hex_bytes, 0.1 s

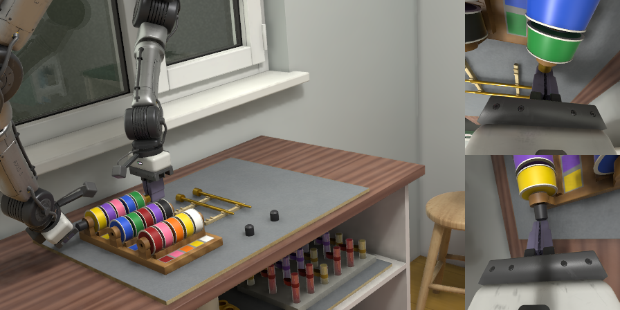R -404 577 1340, 15 68 71, 62 50 -61, 1. L -235 573 1507, 2 100 2, -71 0 70, 2. Camera 628, -3 31 95, 100 10 0

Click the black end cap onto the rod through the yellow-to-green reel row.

7C88027CC800800800F087C98037FF800800800EFC
